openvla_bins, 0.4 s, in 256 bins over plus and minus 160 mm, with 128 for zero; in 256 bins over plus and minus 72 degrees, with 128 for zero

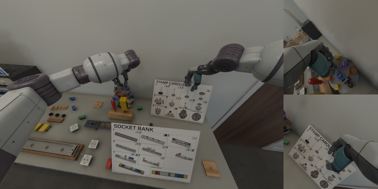R 317 -54 614, 0 75 66, -8 -66 75, 35, tips 21 30 153, 34 86 155, 9 86 155. L -161 -86 757, 1 73 68, 94 22 -25, 34, tips 21 -31 153, 34 -85 154, 9 -85 155. Base. Head 0 42. Camera 1459, 0 -74 -67

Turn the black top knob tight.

128 128 128 128 128 128 76 128 128 128 128 128 128 128 128 128 128 128 128 128 128 128 53 128 124 128 128 131 127 128 132 128 128 128 128 128 128
